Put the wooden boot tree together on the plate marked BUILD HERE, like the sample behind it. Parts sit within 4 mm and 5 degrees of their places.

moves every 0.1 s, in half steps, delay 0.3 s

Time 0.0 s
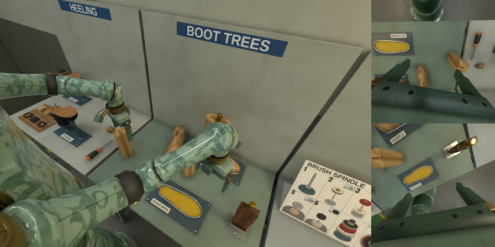C542 R522638332500600500572500430110e460611308 L430641390500600500429500570110e360593409

hold
B501499500
B505497500
B509495500
B514492500
R503502501 B518490500
L502500499 B522488500
B524486500
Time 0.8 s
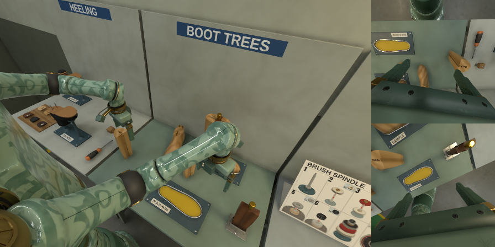C542 R525638333500600500572500430110e462611308 L432641390501600501429500570110e362593410

B526485500
B527485500
B527485499
B526485499
B524486500
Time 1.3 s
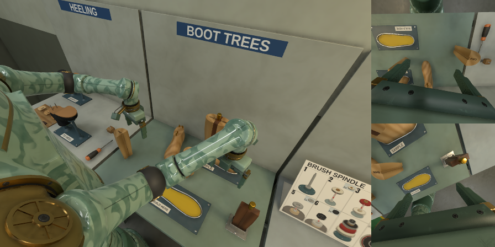C542 R538638337500600500572500430110e474611312 L446641394500600500429500570110e375593414

R499498498 B521488500
B518490500
B514492500
B509495500
hold
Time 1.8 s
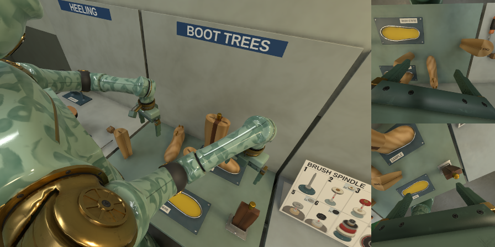C542 R552638340500600500572500430110e489611316 L460641398500600500429500570110e389593418

hold
hold
hold
hold
hold
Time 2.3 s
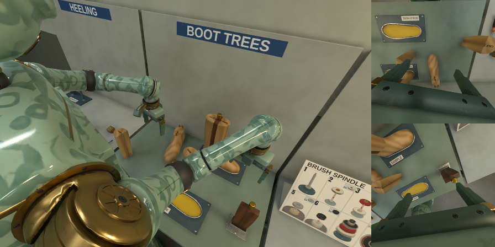C542 R556638341500600500572500430110e493611317 L463641399500600500429500570110e394593419

R501500497
R501498491497496497500
R506498483491490495500
R513498473484484491500
R520498464477478490500
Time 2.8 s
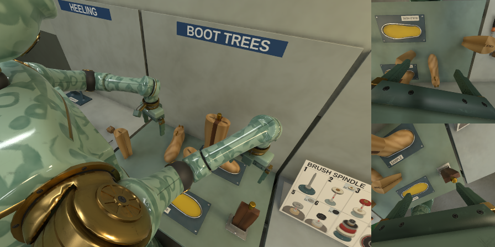C542 R556638341500600500572500430110e493611317 L463641399500600500429500570110e394593419

R525496454471472488500
R527490444465466488500e507512484
R530482436459460488500e508512482
R535474430449456490500e506512483
R539462426441452491500e505514481
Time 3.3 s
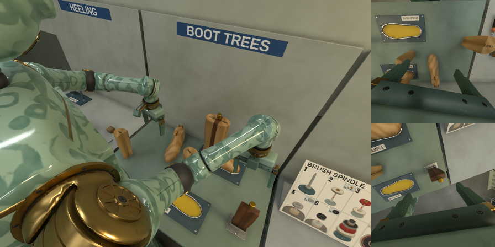C542 R560637332511598483583482447110e494612316 L463641399500600500429500570110e394593419

R539450426432450493500e506516478
R538434427424448498500e505516474
R535418432413448504500e507516474
R532402440402452509500e506518472
R525386454394456514500e506520467
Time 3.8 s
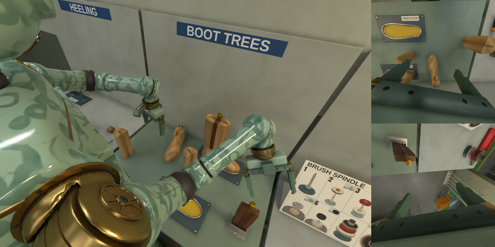C542 R570628314534577446592461501110e495616311 L463641399500600500429500570110e394593419

R515374473385464520500e506520465
R502364495375474522500e507520463
R487360520365488524500e505520459
R467354546356506523500e505522453
R441350567344528515500e507524443
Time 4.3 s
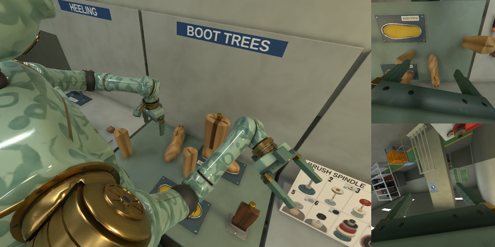C542 R577600302557515419582505558110e497620303 L463641399500600500429500570110e394593419

R415358579340554497500e508526428
R401384581350572476500e511522420
R401420576369580458500e514518417
R412460576385582449500e515512414
R428498585392584444500e516508412
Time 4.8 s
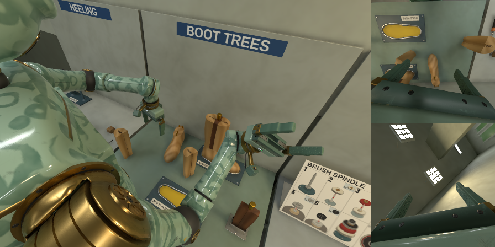C542 R563563317542424451582555485110e498626290 L463641399500600500429500570110e394593419

R448536592394588439500e516502412
R464560592401588430500e526494414
R449548587419570410500e559470421
R401506570449524395500e605438439
R356478538470472398500e633406460
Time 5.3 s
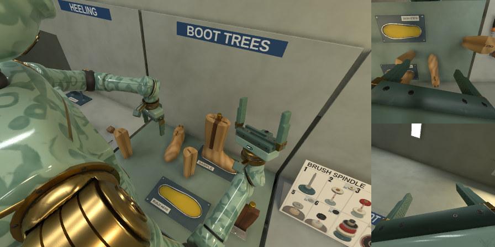C542 R544560339490407536541463417110e501629269 L463641399500600500429500570110e394593419

R345486500473444410500e636384467
R367514463467438418500e621368462
R403540435462444427500e598362454
R440558425466456432500e572366454
R462570438481466430500e550386469
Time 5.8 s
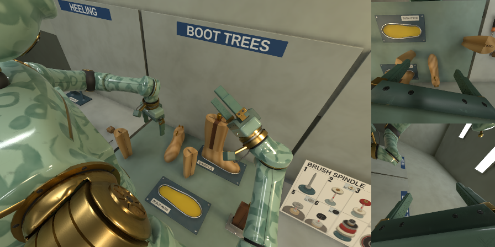C542 R514562349427461557488426434110e526612255 L463641399500600500429500570110e394593419

R475580469507472426500e536414499
R482588499529470422500e530432520
R494590511541466419500e524444533
R509586512544460422500e520448535
R521582504541456425500e517448532
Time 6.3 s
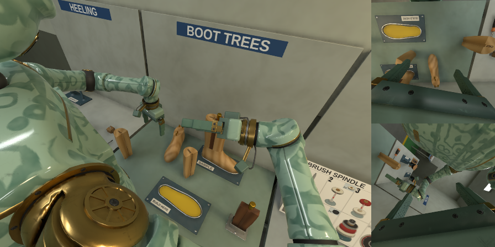C542 R501580336408523532461435435110e543583247 L463641399500600500429500570110e394593419

R532576500536452429500e515444526
R543566496531452432500e512442523
R553556494526450436500e508448520
R561548491522450442500e505452513
R564538487517452446500e503448514
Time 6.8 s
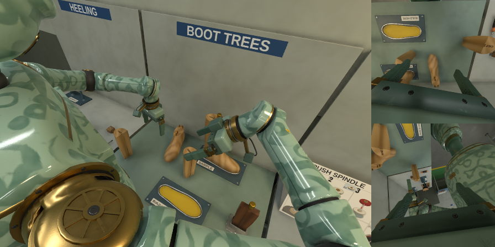C542 R506602338430569517469492405110e548569256 L463641399500600500429500570110e394593419

R565530485512454450500e502450510
R565520485507456454500e499456509
R563514486503460460500e499460507
R559510485500464463500e498464505
R555504487500468468500e497468503
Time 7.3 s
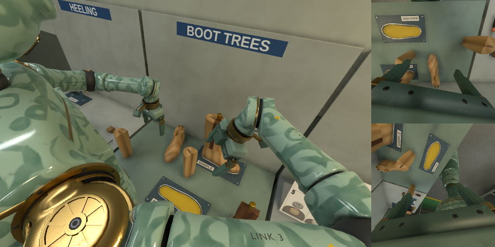C542 R522613335465593508515514402110e550556259 L463641399500600500429500570110e394593419

R549500487498472473500e497472503
R540500488497478477500e497476503
R532498489497482482500
R525496492497486488500
R515498494499492492500
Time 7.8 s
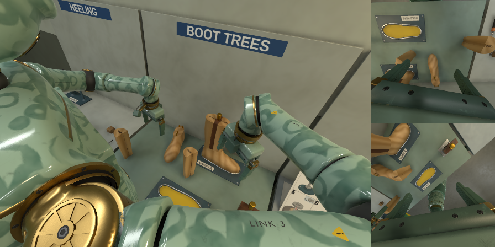C542 R537615332492600502546506411110e549547260 L463641399500600500429500570110e394593419

R507498497500496496500
hold
hold
hold
hold
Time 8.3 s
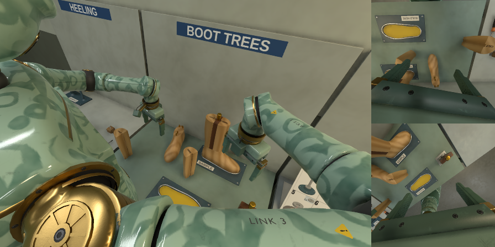C542 R542614330500600501554501416110e549544259 L463641399500600500429500570110e394593419

L505502513500516500460
L513504527500532500460
R500500500 L519508538500548500460
L521508541500558500474
L522508543500566500500
L523508542499570498500
L523508540499572498500e516516487
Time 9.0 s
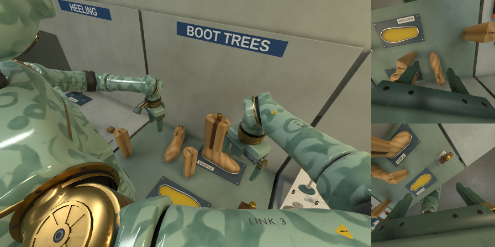C542 R541614330500600501554501416110e549544259 L466642404500600500445500583070e395594418

L520508539502574499500e518516486
L519508536502574499500e520512490
L519508536502574499500e520508492
L520506535502574499500e520506492
L520506535502572499500e522504491
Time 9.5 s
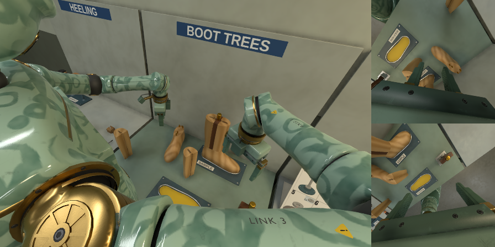C542 R542614331500600501554501416110e549544259 L471644415500600499504501600045e399597416

L518506534500572500500e522504491
L519506536500574500500
L519508536502574499500
L519508536501574497500
L519510538501574497500
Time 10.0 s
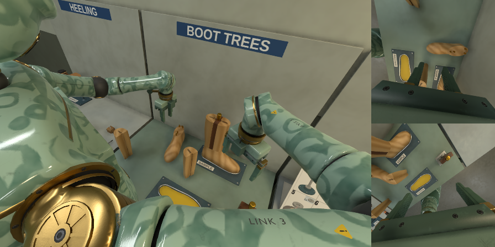C542 R542614331500600501554501416110e549544259 L477646424500600500564500577045e405598414

L522510539502572499500
L523510540502572499500
L523510542502572499500
L523512542501566497500
L522514539501556497500
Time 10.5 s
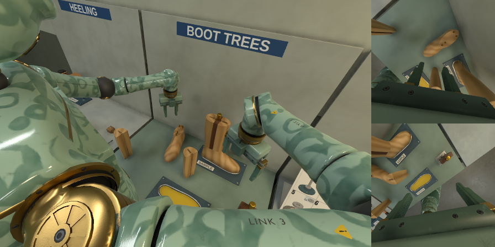C542 R542614331500600501554501416110e549544259 L482649434500600500598500521045e413597412

L519516536502538499500
L516518528502522499500
L509512516502510499500
hold
hold
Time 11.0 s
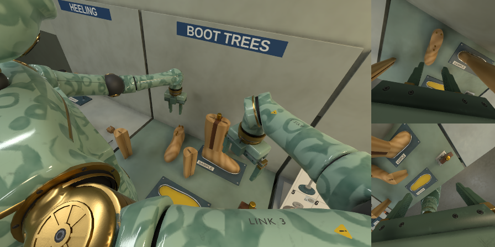C542 R542614331500600501554501416110e549544259 L487653444500600500595500469045e424591409

hold
hold
L500500500
R499502498 L500502500
R499512498e501512502 L500512500e503514497
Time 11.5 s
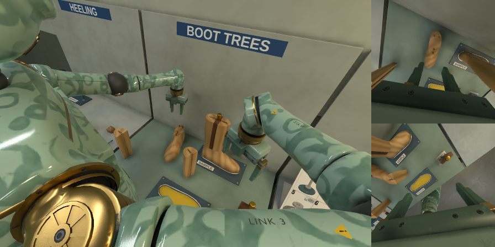C542 R541614331500600501554501416110e549544259 L488654446500600501594500465045e427590408

R500526500e501530502 L500526500e502534495
R500540500e503548501 L499540498e500550496
R500548500e503554501 L500550500e502552495
R500552500e503554501 L500552500e504552494
R498548501e503552501 L500548500e501550497
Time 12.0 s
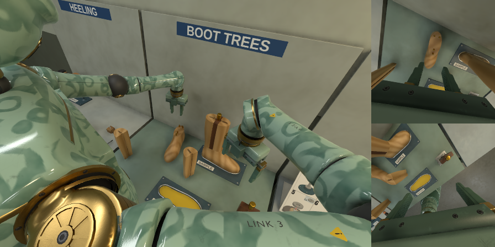C542 R542617330500600501554501416110e549547259 L488657446501600500594500465045e428593407

R497542499500500500500e503550501 L500542500e498550501
R499544498e503550501 L498544501e498552501
R499544498e503550501 L499544498e498552501
R500542500e503548501 L499542498e498550501
R500536500e503544501 L500536500e497548503
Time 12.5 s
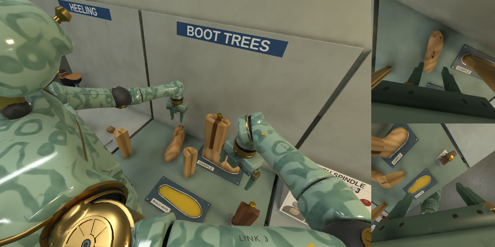C542 R542630331500600501554501416110e550561259 L489670447501600501594500465045e428606406

R497538499e503544501 L500538500e497550503
R497542499e504548500 L500542500e499552503
R500542500e504550500 L497544499e498554501
R500540500e504548500 L499540498e496552501
R499532498e504544499 L500532500e495550504
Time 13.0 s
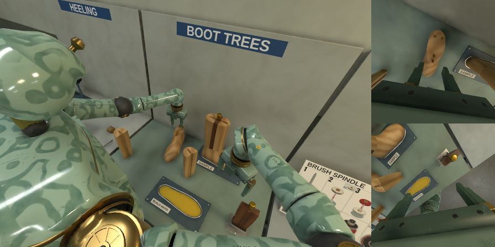C542 R542641331500600501554501416110e550573259 L489681447501600501594500465045e428619407

R499520498e504536499 L500518500e496544506
Re502518499 Le499524503
hold
hold
hold
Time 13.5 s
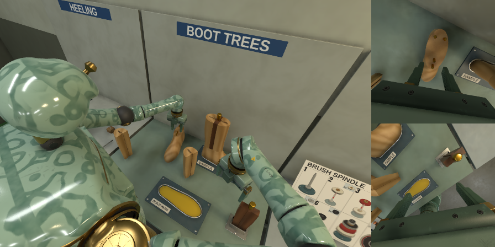C542 R542650330500600501554501416110e551585259 L489690447500600501594500465045e427633407

hold
L499522498500500500488
L499540496500500500486
R497500499 L499542496
L499532498
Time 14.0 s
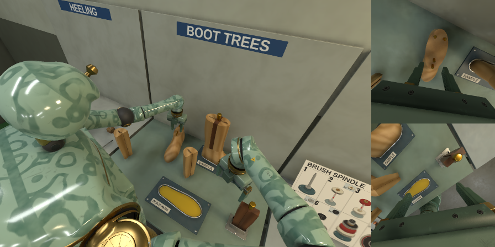C542 R542650331500600501554501416110e551586259 L489690447501600501594500465045e427633407

L497518499
hold
hold
L500498500500500500469
hold
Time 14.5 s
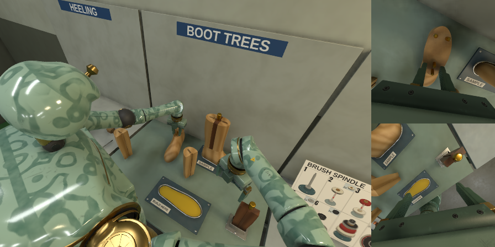C542 R542650330500600501554501416110e551586259 L489699446500600500594500465031e428634406

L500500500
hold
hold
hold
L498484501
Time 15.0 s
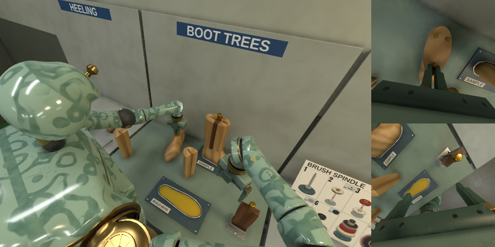C542 R542650330500600501554501416110e551586259 L489699446500600500594500465007e428634406

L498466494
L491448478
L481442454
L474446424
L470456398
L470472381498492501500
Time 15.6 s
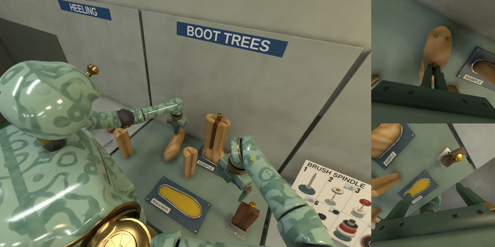C542 R542650331500600501554501416110e551586259 L488693444500600501594500465007e425636406

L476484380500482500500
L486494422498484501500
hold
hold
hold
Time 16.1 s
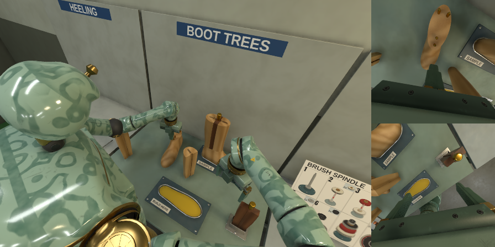C542 R541650330500600501554501416110e551586259 L481684419502600502596499470000e412648403

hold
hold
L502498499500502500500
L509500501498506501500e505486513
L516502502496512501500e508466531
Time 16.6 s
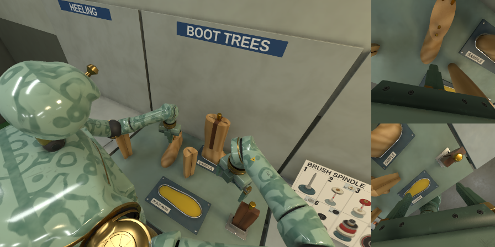C542 R542650331500600501554501416110e551586259 L481684416501600501596499473000e412649402

L522502511495514504500e512448545
L519502527495514504500e514432552
L514502546496510501500e509422555
L507498566e503420551
L499492578503500497500e498426544
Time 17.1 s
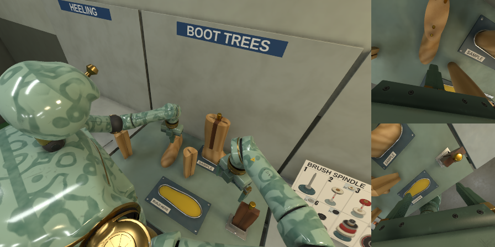C542 R541650330500600501554501416110e551586259 L484684416499600499594500466000e414643408

L496490575505496496500e494440533
L494490556505496496500e494458522
L497494529e496480510
L499496509
hold
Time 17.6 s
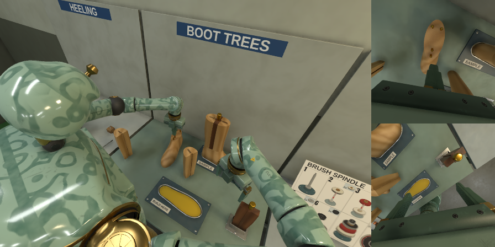C542 R541650331500600501554501416110e551586259 L485683433499600499593500463000e415624419

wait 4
L499498498
hold
hold
L497500499500500500532
hold
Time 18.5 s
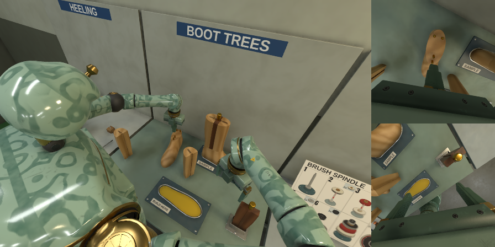C542 R542650330500600501554501416110e551586259 L485683436500600500593500464000e414622421

hold
L500498500
hold
L499512498
L499534498
L497554499499500498500
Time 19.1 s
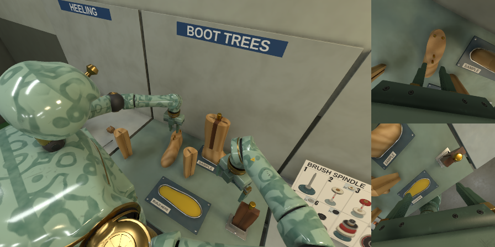C542 R541650330500600501554501416110e551586259 L485683436500600500593500464032e414622421

L497562499
L497556499
L499542498
L500524500
L500510500
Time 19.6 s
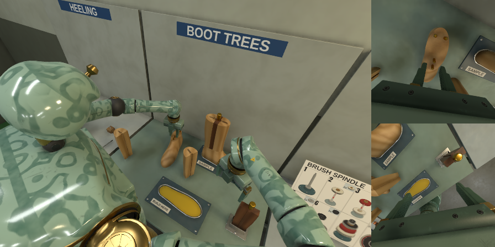C542 R541650331500600501554501416110e551586259 L485694436501600500593499464032e415626418

hold
L499498498502500499468
hold
L498500501500500500500
hold
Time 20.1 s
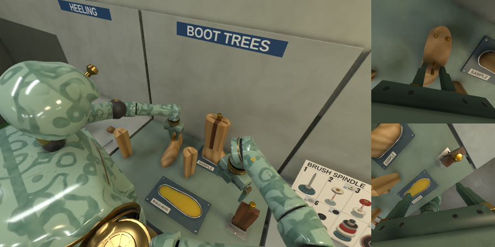C542 R541650331500600501554501416110e551586259 L485699436501600500593499464031e416629416

hold
hold
L498484501
L496470495500496500500
L491458473500488500500
L481456447500480500500
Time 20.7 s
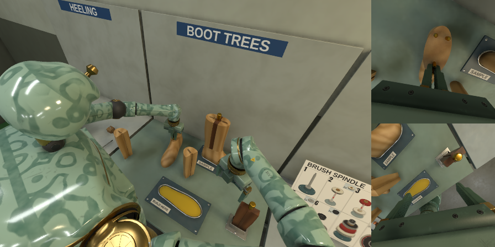C542 R541650330500600501554501416110e551586259 L485698436501600500593499464007e416629416

L474458420500468500500
L473462401498458501500
L479466388498448501500
L486466383500442500500
L493468384504438500500
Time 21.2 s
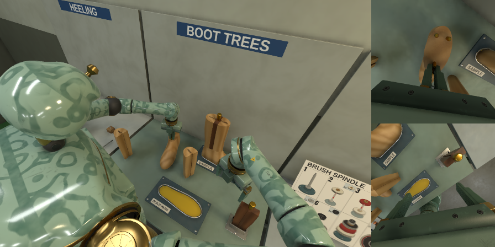C542 R542650331500600501554501416110e551586259 L481690427501600501598499478007e409626420

L500468386505438502500
L508470385505438502500
L514472384506438504500
L522478382506440504500
L528482381507442506500
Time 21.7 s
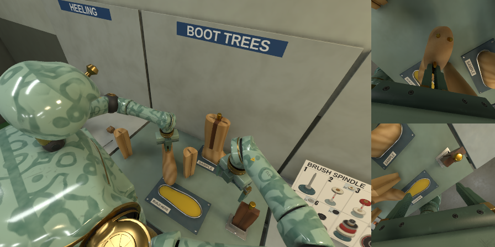C542 R541650331500600501554501416110e551586259 L478683398499600504596499529007e411623421

L534490385507446506500
L538500395506452504500
L537514414503464503500
L530524436501474504500
L519530462501484502500
